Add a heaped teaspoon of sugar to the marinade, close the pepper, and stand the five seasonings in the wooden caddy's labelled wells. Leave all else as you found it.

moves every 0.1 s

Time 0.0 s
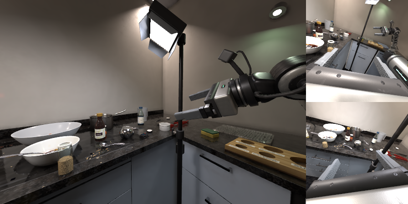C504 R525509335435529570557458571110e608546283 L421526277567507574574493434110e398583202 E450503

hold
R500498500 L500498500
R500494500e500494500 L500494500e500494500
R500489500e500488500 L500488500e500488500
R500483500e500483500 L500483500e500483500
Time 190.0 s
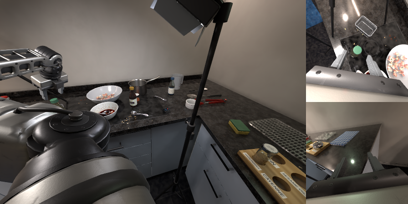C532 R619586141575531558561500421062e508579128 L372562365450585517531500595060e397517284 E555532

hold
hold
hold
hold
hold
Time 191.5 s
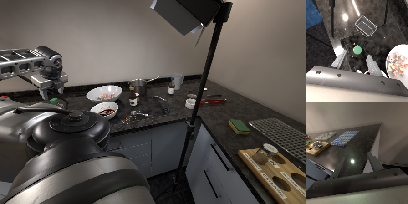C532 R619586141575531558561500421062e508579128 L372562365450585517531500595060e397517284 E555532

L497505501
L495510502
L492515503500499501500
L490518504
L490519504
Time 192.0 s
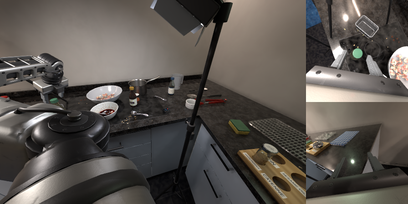C532 R619586141575531558561500421062e508579128 L368569367449584516530500595060e397519285 E555532

L490518504
L491515503
L494511502
L497506501
hold
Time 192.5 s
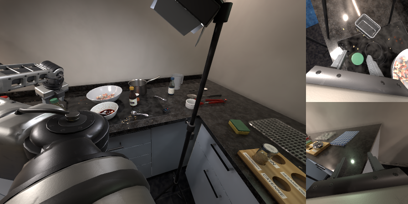C532 R619586141575531558561500421062e508579128 L365575368449584516530500595060e397521287 E555532

hold
L500500500500500500496
hold
L500500500499500500496
hold
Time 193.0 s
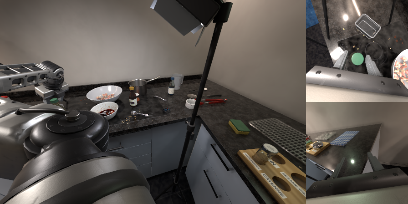C532 R619586141575531558561500421062e508579128 L365575368449585516531501595052e397521287 E555532

L500500500500500500496
L500500500
L500500500500500500496
hold
L500500500500500500496
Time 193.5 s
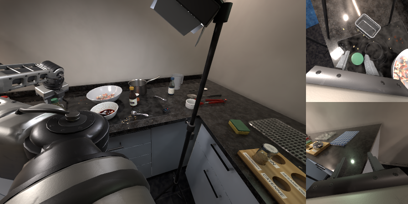C532 R619586141575531558561500421062e508579128 L365575368449585516531501595040e397521287 E555532

hold
L500500500500500500496
hold
L500500500500500500496
hold
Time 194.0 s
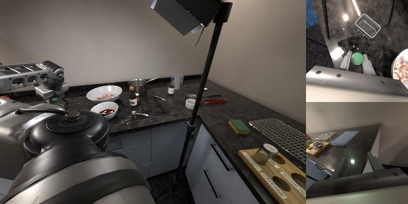C532 R619586141575531558561500421062e508579128 L365575368449585516531501595032e397521287 E555532

L500500500500500500496
hold
L500500500500500500496
hold
hold
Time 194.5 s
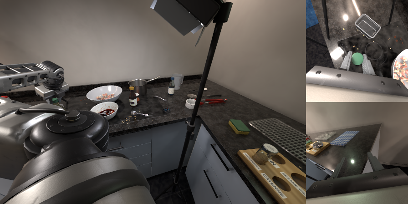C532 R619586141575531558561500421062e508579128 L365575368449584516531501595030e397521287 E555532

hold
hold
hold
hold
L500492501e500501499
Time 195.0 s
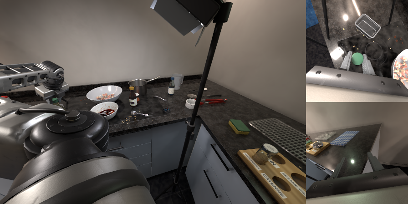C532 R619587141575531558561500421062e508579128 L365575368449585516531501595030e397521287 E555532

L500483502501501499500
L502470503501502499500
L504461504500502500500
L510457507500504500500
L517459509500506500500
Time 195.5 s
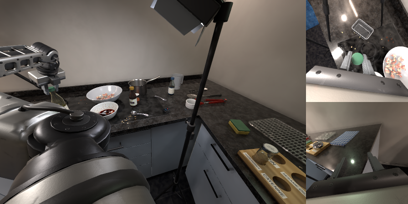C532 R619586141575531558561500421062e508578128 L368557370451585519536500593030e398516288 E555532

L529466511500508501500e504490505
L541475513500511501500
L549484515500513500500
L552491514500513500500
L554495513500513500500
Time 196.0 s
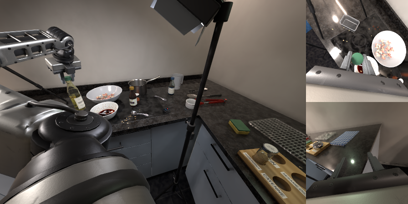C532 R619586141575531558561500421062e508578128 L391547378455585529555500584030e400512291 E555532

L555496512500514499500
L555497509500514499500e503502513
L556499505500514500500e502504513
L556501501501515500500
L556502498500515500500
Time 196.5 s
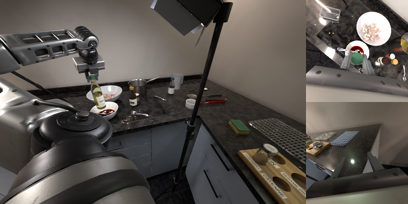C532 R619586141575531558561500421062e508579128 L421548381465585540575500566030e402512298 E555532

L555505494500515499500
L554507490500515499500
L553508486500515500500
L552509484500515500500
L552511483500515500500
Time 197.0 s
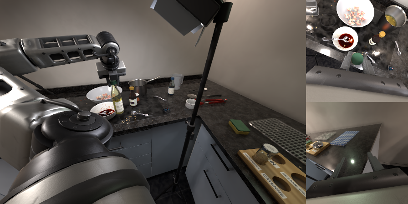C532 R619586141575531558561500421062e508579128 L450552374477585548590500543030e404513305 E555532

L552511482500515500500e507509521
L552510481499515500500
L552510481499516499500
L551510480500516499500
L551509479500516500500
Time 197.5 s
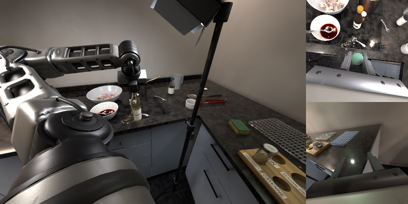C532 R619586141575531558561500421062e508579128 L478558364492585553599500515030e411517318 E555532

L550507477500516500500
L550507475500516500500
L550506474500516499500
L549506472500517500500
L548504471500517500500e557545534
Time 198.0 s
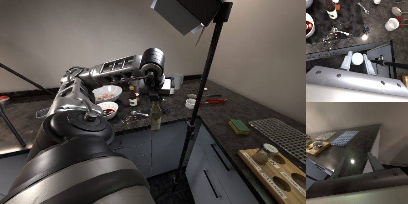C532 R619586141575531558561500421062e508579128 L505562350508585552599500484030e431535339 E555532

L548503469500517500500e558531526
L548502467500517500500e556512519
L546502466500518500500e551501513
L545500465500518499500e549498509
L544499463499518499500e549493505
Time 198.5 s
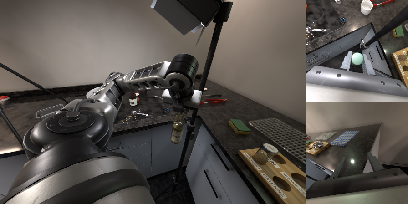C532 R619586141575531558561500421062e508579128 L530563332525585547589500453030e461542349 E555532

L544499462499518500500e546485503
L543499462500518500500e544477499
L542498462500518500500e540475495
L542498462499518499500e539476492
L542499462499518499500e538482490
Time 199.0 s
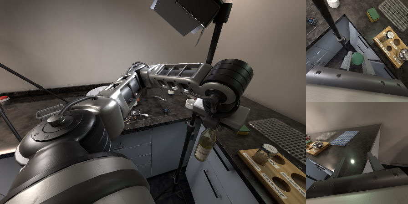C532 R619587141575531558561500421062e508579128 L553563312539585536568500427030e485532348 E555532

L542499462500518500500
L544498463500518500500
L545498465499517499500
L547498471499516499500
L550499477499514499500
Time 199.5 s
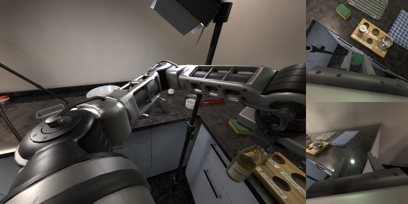C532 R619586141575531558561500421062e508579128 L577563294547585523543500410030e507529339 E555532

L553499484500512499500
L554498490500511499500
L554498497500509499500
L554499503499506499500
L555500507499505500500
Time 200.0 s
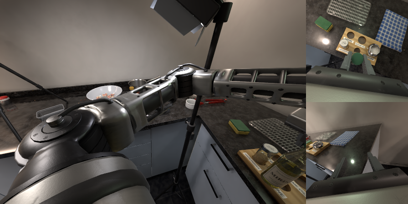C532 R619586141575531558561500421062e508579128 L606563291550585514527500404030e521530328 E555532

L554499510500505500500
L548499514500504499500
L540499520
L532500525499501499500
L526500529500501499500
